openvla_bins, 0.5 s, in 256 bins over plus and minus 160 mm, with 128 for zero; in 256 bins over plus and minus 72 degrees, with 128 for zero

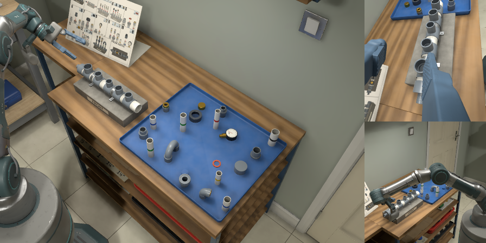R -459 -282 1526, 76 59 28, -59 80 -8, 59. Base. Camera 1209, 1 -63 -78

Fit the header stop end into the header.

207 177 102 122 123 134 177 128 128 128
